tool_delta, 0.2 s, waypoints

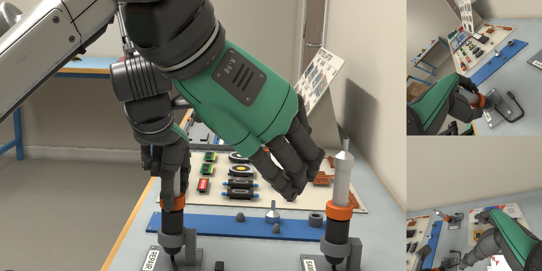R 51 131 476, 2 66 75, 89 33 -32, 96, tips 15 -12 123, 21 106 124, 4 106 125, -13 107 122, -28 104 102. L -42 286 702, -1 100 0, -18 0 -98, 34, tips 15 -21 125, 23 -71 126, 6 -71 126, -10 -40 66, -21 -39 59. Camera 402, 0 26 97, 100 -2 0

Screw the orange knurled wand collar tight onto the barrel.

R500500500 L499500501500500516484t499500500i500502500m500506500r500500500l499500500
